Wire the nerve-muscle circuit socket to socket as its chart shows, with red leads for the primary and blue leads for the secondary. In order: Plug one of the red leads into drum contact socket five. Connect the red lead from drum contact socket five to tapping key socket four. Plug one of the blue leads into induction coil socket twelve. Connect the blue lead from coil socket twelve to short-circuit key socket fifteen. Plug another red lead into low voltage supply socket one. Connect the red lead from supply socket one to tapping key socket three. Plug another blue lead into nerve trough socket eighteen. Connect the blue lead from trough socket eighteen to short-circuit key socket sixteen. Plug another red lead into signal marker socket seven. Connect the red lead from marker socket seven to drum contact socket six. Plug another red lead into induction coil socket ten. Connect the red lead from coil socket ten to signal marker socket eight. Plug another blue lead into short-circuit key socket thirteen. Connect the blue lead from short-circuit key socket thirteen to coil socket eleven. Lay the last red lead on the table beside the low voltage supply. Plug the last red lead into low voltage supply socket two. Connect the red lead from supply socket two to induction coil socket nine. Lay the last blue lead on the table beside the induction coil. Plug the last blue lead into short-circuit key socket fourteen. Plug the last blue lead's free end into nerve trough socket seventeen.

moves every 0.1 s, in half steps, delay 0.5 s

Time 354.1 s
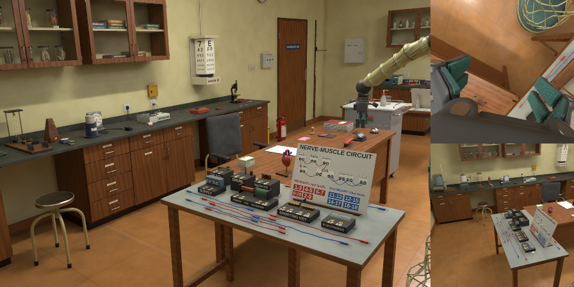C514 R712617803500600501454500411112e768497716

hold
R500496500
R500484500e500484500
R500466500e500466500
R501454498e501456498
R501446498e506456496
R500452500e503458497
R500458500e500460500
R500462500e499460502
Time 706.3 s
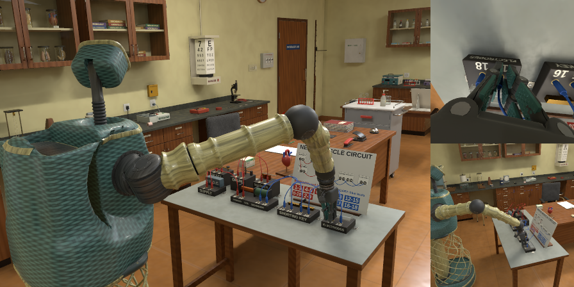C514 R623688649517598512438501579010e567559556

R492482497
R488462492
R483442488
R479426487e488454460
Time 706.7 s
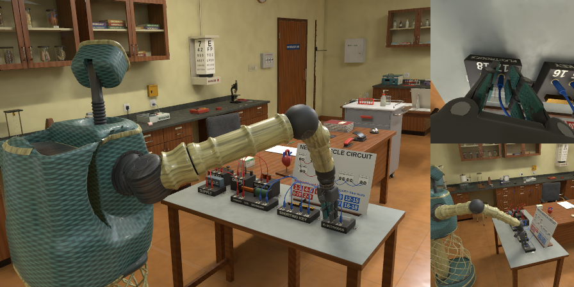C514 R623687648517598512438501579022e567559556

R478416484500500500504e488454454
R477408482e482448452
R474406476500500500514e479446449
R467412468e477448442
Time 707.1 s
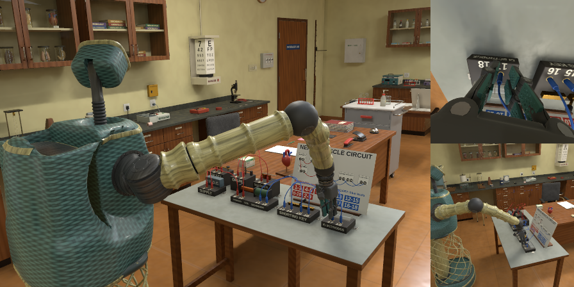C514 R621681647517598512438501579022e566556554

R460420457497500501522e476450433
R453428446e476456427
R450436441499500502524
R453444444
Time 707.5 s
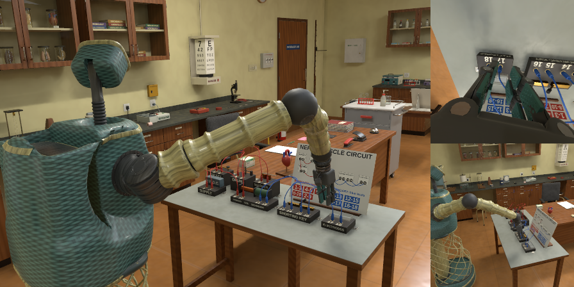C514 R616663643517598513438500579029e563545545

R458450450497500501510
R470464464
R482478477e491494470
R491492489
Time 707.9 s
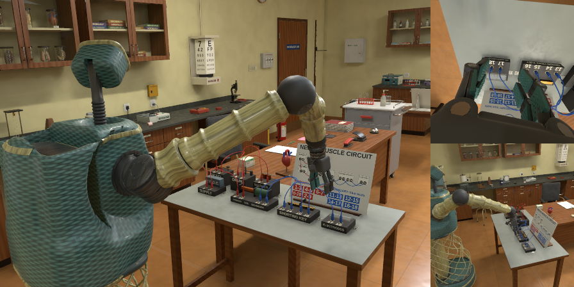C514 R607646633517598513438500579062e557534530

R497498497
hold
hold
hold
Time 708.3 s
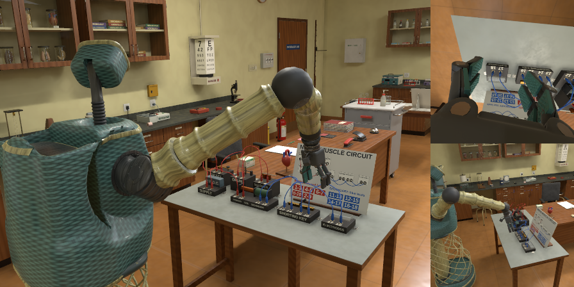C514 R599636624517598513438500579080e552527516

R499498502
R499498504
hold
hold
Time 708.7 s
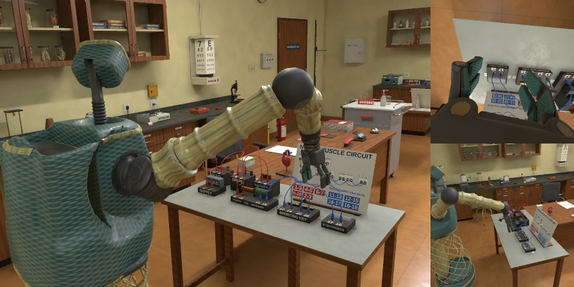C514 R599636623517598512438500579080e552527514

hold
hold
hold
R499498502
